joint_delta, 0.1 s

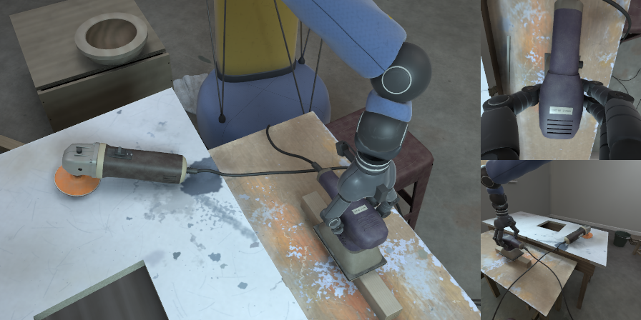R joints 96 9 -126 58 -62 23 39, 976 -83 140, -1 0 -100, -24 97 1, 54, tips 0 -39 176, 15 36 178, -15 40 178. Torso joints 626. Camera 1474 -424 997, -62 14 -77, 22 98 0

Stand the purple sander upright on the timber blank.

R498500500499501501499503t500497500i500503500m500503500
